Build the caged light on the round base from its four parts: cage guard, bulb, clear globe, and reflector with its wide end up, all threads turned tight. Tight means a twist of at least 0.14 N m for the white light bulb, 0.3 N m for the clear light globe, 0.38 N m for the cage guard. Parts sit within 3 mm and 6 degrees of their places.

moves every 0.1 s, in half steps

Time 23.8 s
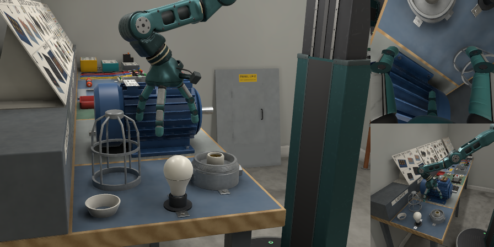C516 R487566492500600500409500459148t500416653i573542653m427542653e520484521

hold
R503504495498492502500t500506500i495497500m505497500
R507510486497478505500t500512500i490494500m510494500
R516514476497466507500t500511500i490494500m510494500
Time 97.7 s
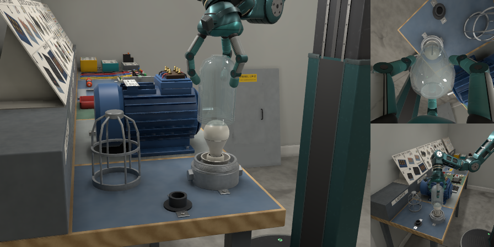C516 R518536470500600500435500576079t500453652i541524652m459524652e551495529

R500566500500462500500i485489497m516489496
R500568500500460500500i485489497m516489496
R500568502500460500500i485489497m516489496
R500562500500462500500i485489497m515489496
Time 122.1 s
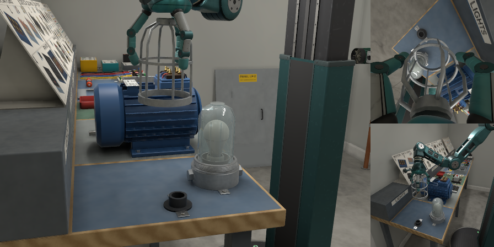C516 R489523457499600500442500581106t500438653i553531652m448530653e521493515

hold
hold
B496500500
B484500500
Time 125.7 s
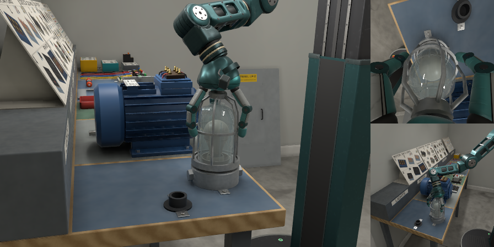C516 R518563470499600500414499550106t500438653i553531652m448530653e547488524

R502502498500580500500
R502502498498592500500t500509500i483490500m518489499
R502502498498594500500
R502502498498594500500
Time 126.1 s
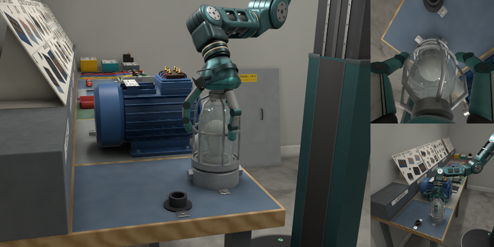C516 R518563470499600500460500591106t500439653i553531652m448530653e555498533

R502502498500594500500
R502502498500594500500
R502502498498592500500
R502500498498578500500
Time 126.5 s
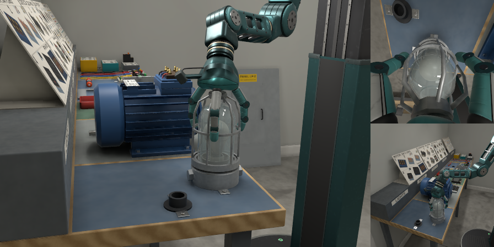C516 R518563470499600500523500597106t500439653i553531652m448530653e563504538

R502500498498562500500
R501502496498536500500
hold
R500500498500504500500
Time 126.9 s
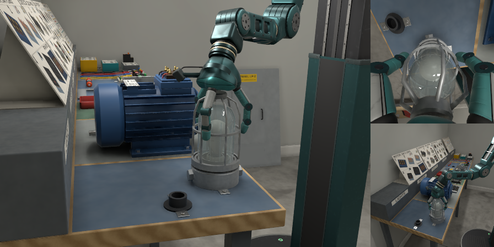C516 R518563470499600499543501590106t500439653i553531652m448530653e566505539

hold
hold
R500502498500498500500t500506501i486492500m513492500
Rt500502500i495497500m504497500
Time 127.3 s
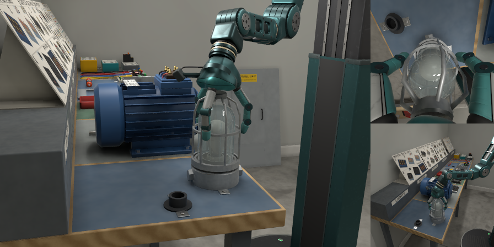C516 R518563470499600500543501590106t500438653i553531652m448530653e566505539

R500502498502498498500t500499500i501500500m499500500
R500502498505496497500t500499500i501501500m499501500
R499502496509492494500t500498500i501501500m499501500
R499502496515490493500t500497500i502501500m498501500
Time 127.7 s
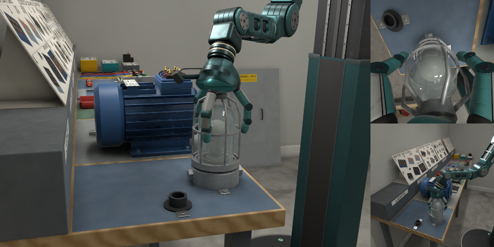C516 R518563470502600505540495592111t500436653i556532652m446531653e565504537

R497502496519484492500t500494500i504503500m495503500
R498502498519472494500i505503500m494503500
R500502500514442497500i503502500
R502500500506410499500
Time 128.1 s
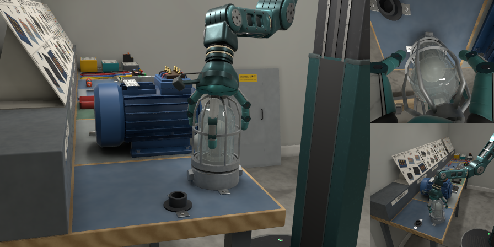C516 R518564470501599517511483598122t500431653i560535652m441534653e560499530

R502500502502394500500
R500498502500390500500
R500500502500388500500
R500500500500388498500
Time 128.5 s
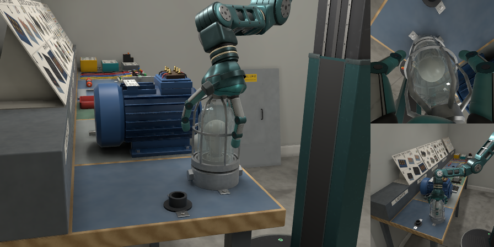C516 R518564470488598513438483577122t500431653i560535652m440535653e556496527

R500500500502390498500
R500500500502390500500
R500500502500390500500
R500500502500390500500
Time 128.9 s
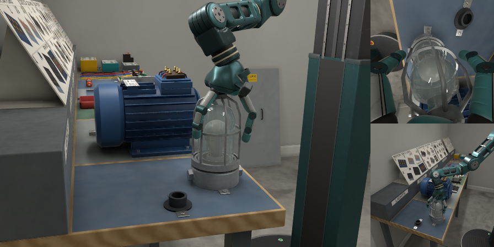C516 R518564470483598501402483511122t500431653i560535652m440535653e552490522

R500498502502390500500
R500498502502390500500
R500500502502390500500
R498500500502390500500
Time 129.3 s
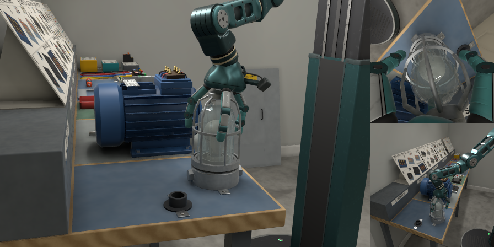C516 R518564470486598489423483438122t500431653i560535652m440535653e550484517

R500498500500390500500
R500498500500390500500
R500500502502390502500
R498500500502390502500
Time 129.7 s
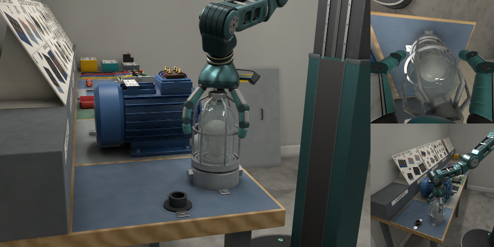C516 R518564470498599483490483402122t500431653i560535652m440535653e552484515

R498500500502390502500
R498500498500394502500
R500500500500410502500
R500500500502434500500
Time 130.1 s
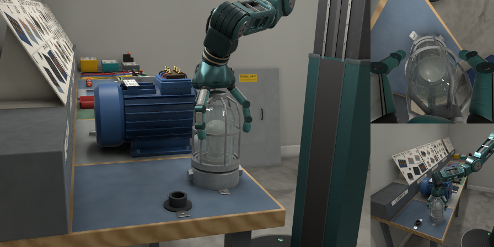C516 R518564470508599486555484418122t500431653i560535652m440535653e557490518

R500500500500464500500
hold
hold
hold
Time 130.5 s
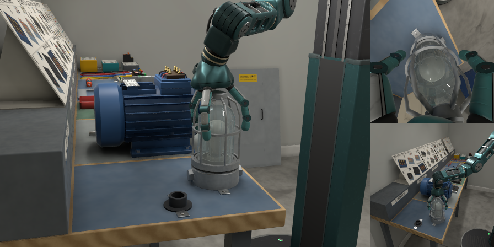C516 R518564470510599487563484424122t500431653i560535652m440535653e558491519

R502500500500504500500t500504500i497498500m502499500
R502500500500506500500t500509500i492496500m507496500
R500500500500506500500t500512500i489494500m510494500
R500500500500510500500i495497500m510494500
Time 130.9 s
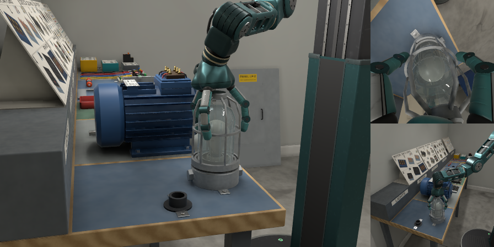C516 R518564470509599486560484422106t500441653i554531652m447531653e558491519

R500500500500528500500i500500501m504498500
R500500502500548500500t500495500i494496500m505497500
R500500502500574500500t500502500i485492500m512493500
R502500502500596498500t500510500i478487498m519489499
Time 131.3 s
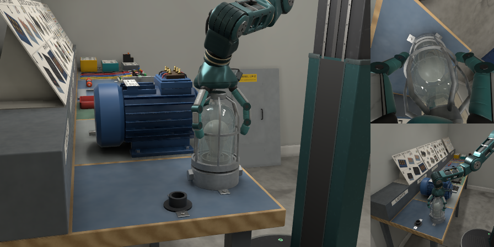C516 R518564470503599484525483405105t500439653i552530652m448530652e556488517

R502500502500608498500t500512500i480488499m519489499
R502500502500608498500
R502498502500608500500
R502498502500608498500m519489499
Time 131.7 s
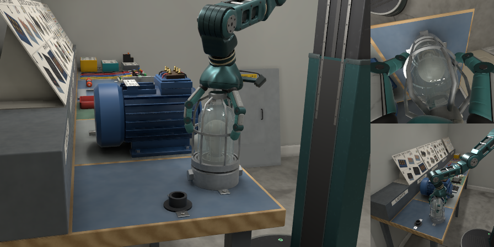C516 R518564470490598485451482414103t500440653i552530652m448530652e551483515

R502500500500608498500
R502500500500608498500i481488499m518488499
R502498500498608498500
R502500500498608498500i482488499m518488499
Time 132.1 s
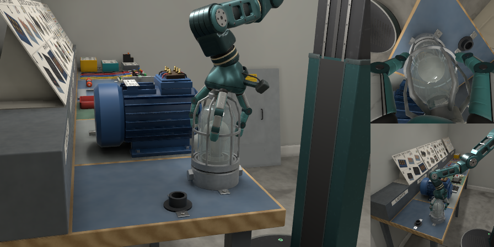C516 R518564470483598495406482472103t500440653i552530653m448530652e550485517

R502500498498608498500i482488499m518488499
R502500498498608500500i482488499m518488499
R502500498498608500500i482488499m518488499
R500500498498608498500i482488499m518487499
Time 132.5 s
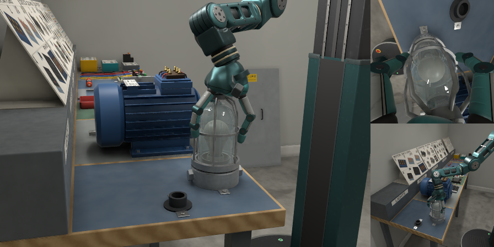C516 R518564470484598508413482546103t500441653i552530653m448530652e552491523

R499500496498608498500i482487499m518487499
R499500496498608500500i482487499m518487499
R499500496498606502500i482487499m518487499
R498498498496608503500i482487499m518487499
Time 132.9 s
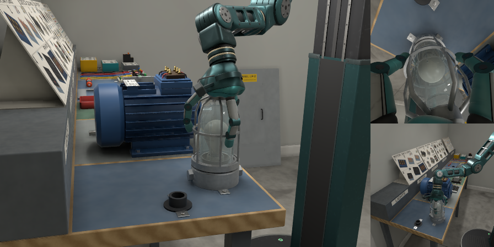C516 R518564470495598517468483593103t500441653i552530653m448530652e556496528

R498498498496608503500i482487499m518487499
R497500496498604502500i482487498m517487499
R497500496498588502500i482487498m517487499
R497498496498566502500i482486499m517487499
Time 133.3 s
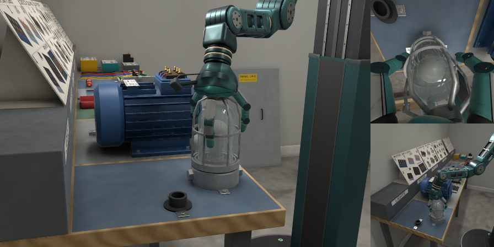C516 R518564470506599516534483593103t500440653i552530653m448530652e560499530

R497498496498536502500i482486499m517487499
Ri482486499m517487499
Ri482486498m517486499
Ri482486498m517486499
Rt500507500i486489499m513490499
Rt500503500i495496500m504497500
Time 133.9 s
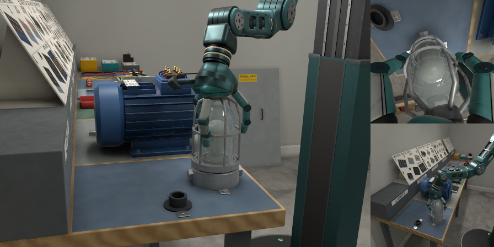C516 R518564470508599515543483589104t500440653i553530652m448530652e561499530

R498498498500496502500t500499500i501500500m499500500
R498498498500492502500t500499500m499501500
R498498498500486502500t500498500i501501500m499501500
R500500498500472502500t500497500i501501500m499501500
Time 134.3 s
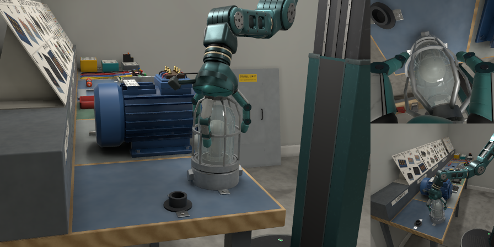C516 R518564470506599515537484591109t500439653i555532652m446531652e560499530

R500500500500452502500t500494500i504502500m495503500
R500500502500426500500t500493500i506503500m493504500
R502500502500404500500i505503500m495503500
R502500502500394500500i502501500
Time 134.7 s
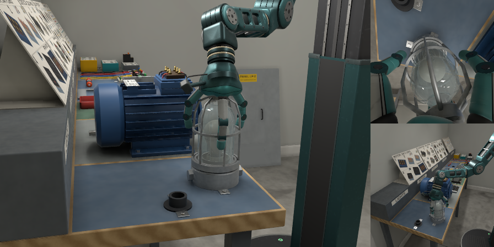C516 R518564470496599516483484597122t500432653i561535652m440535652e559498530

R502500502502392500500
R500500500502392500500
R500500500500392500500
R500500502500392500500
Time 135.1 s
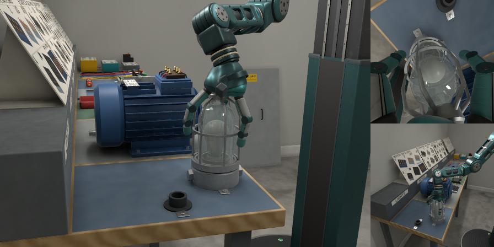C516 R518564470485599509420483558122t500431653i560535652m440535652e554494526

R500500502502392500500
R500500502502392500500
R500498502502394500500
R500500502502394500500
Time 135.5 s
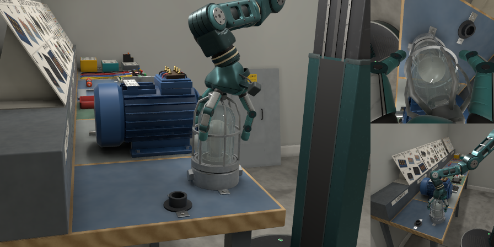C516 R518564470482598497402482487122t500431653i560535652m440535652e551488520

R500498500502392500500
R500500500502392500500
R500500502502392500500
R500500502502392500500
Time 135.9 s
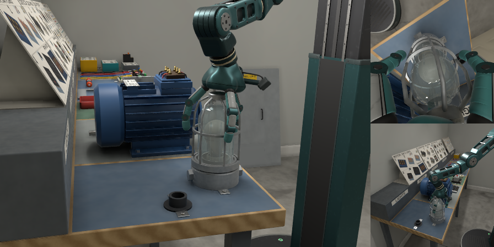C516 R518565470489599487439483422122t500431653i560535652m440535652e550483515

R498498500500392500500
R498498498500394502500
R498500500502394502500
R500500500502392502500
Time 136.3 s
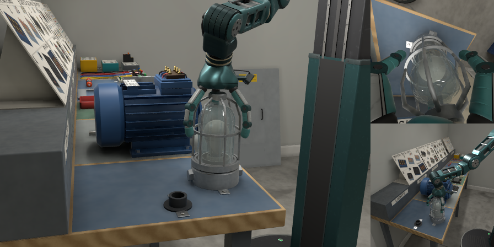C516 R518564470501599483510483402122t500431653i560535652m440535652e553485515

R500500500502394500500
R500502502502412500500
R498500500500436502500
R500500500500466502500
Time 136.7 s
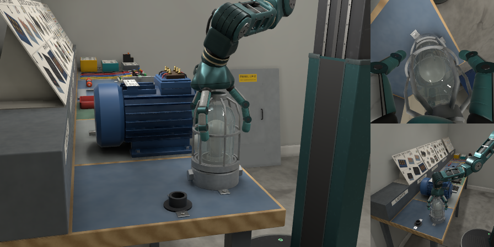C516 R518564470509599487561484422122t500431653i560535652m440535652e557490518

R502500500500488500500
hold
hold
R500500500500504500500t500504500i498499500m503498500
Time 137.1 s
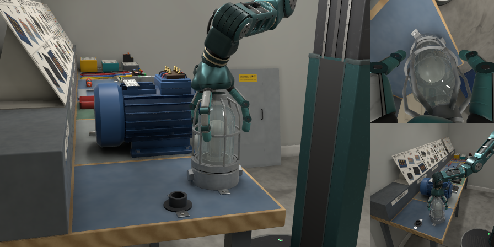C516 R518564470510599487563484424122t500431653i560535652m440535652e558490519

Rt500510500i493496500m507496500
R500500500500506500500t500512500i489494500m511494500
R500500500498512500500i490494500m509495500
R500500500498528500500i496497500m501500500
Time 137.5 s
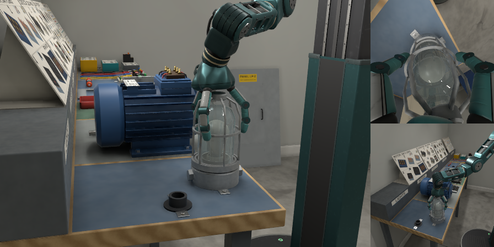C516 R518564470509599486557484420105t500441653i553531652m447531652e557490518

R500500502500548500500t500497500i494496500m507496500
R500500500500578500500t500503500i486492500m515491500
R502500500500600500500t500510500i480488499m522487499
R502500502500612498500t500512500m520488499
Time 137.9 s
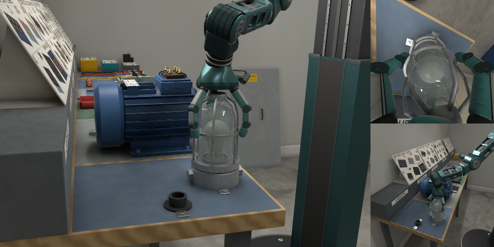C516 R518564470499599483504483401103t500440653i552530652m448530652e554486515

R502500502498616498500
R502498502500616498500i482489499m519488499
R502498502500614498500i482489499m519488499
R502500500500614498500t500510500i482489499m519488499
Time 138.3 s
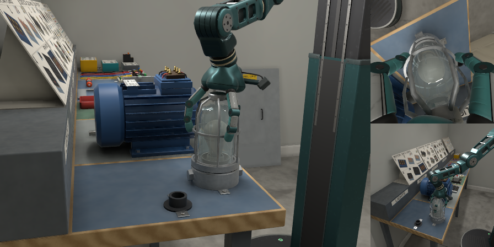C516 R518565470487598488431483430103t500441653i552530652m448530652e550483515

R502500500500614500500i482489499m520487499
R502498500498614500500m520487499
R502500500498614498500m519487499
R500500498498616498500i482489499m519487499
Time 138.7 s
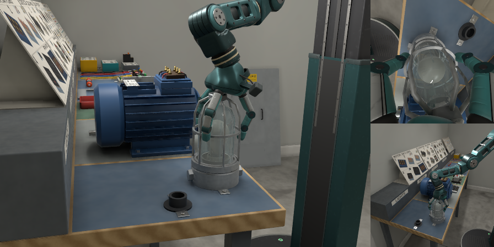C516 R518565470483598501402483502103t500441653i552530653m448530653e550487519

R500500498498616498500i482488499m519487499
R500498498498614500500i482489499m519487499
R500498498498614500500i483489499m519486499
R500500498498614500500i482488499m519486499
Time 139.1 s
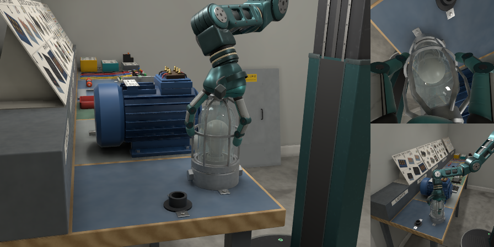C516 R518565470489598513434482573103t500441653i552530653m448530653e554493525

R500500498496612501500i482488499m519486499
R500498498496602503500i482488499m519486499
R500498498498592502500i482488499m519486499
R499500496498580502500i482488499m518486499
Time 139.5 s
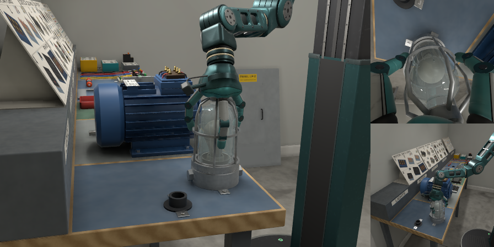C516 R518565470499598517495483598104t500441653i552530653m448530653e558497529

R499498496496570503500i482488499m518486498
R498498498498560502500t500509500i480486498m518486498
R487498498499554504500i477484499m512489499
R488500500500548502500i477484499m511490499
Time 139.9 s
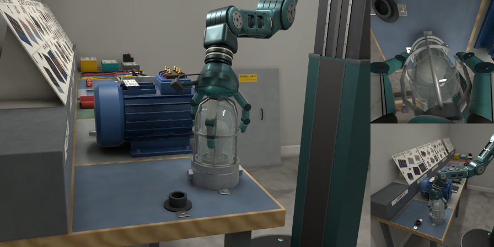C516 R518565470505599515531484594104t500441653i553531652m448530653e560499530

R496500499500538502500i480485499m516487499
R500498498500522502500i481486499m519486499
R502498498i482486499m520485498
R500498498500506502500i482486499m519486498
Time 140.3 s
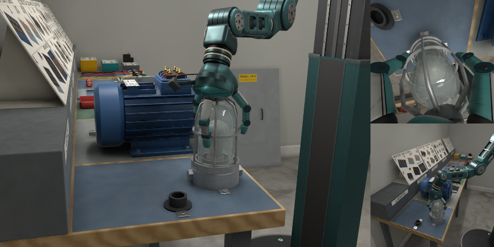C516 R518565470507599515542484589103t500441653i553530653m448530653e561499530

Ri481486498m517486498
Ri481486499m517487499
Rt500512500i479484498m519485498
Rt500513500i477483498m521484498
R497498496498506502500i477483497m521484497
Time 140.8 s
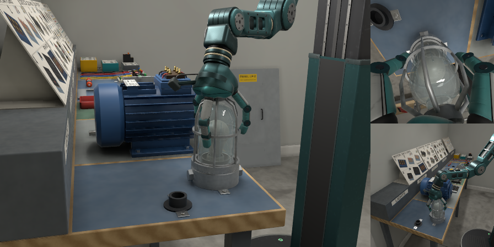C516 R518565470507599515542483589103t500441653i553530653m449530653e561499530

Ri477482497m521484497
R498498498500508502500i477482497m521484497
R498498498500508502500i477482497m521484497
R497498496500508500500t500514499i477482497m521484497
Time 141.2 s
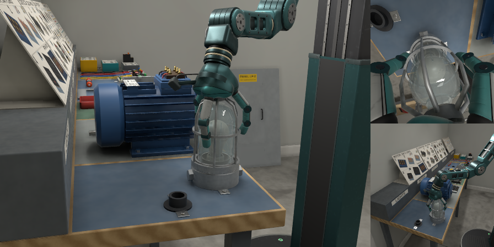C516 R518565470507599515544484588103t500441653i553530652m449529652e561499530

Ri477482497m520484497
Ri477481498m520484498
R496498499498506502500t500513500i477481498m520484498
Ri477481497m521484497
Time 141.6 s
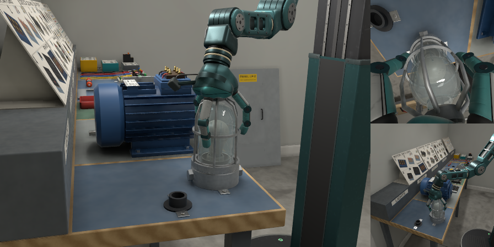C516 R518565470508599515545483588103t500441653i553531652m449529652e561499530

Ri477481497m521484497
Rt500510500i482486499m516488499
R496496499500504502500t500504500i494495500m505496500
R496496499500502502500t500499500i501500500m499500500
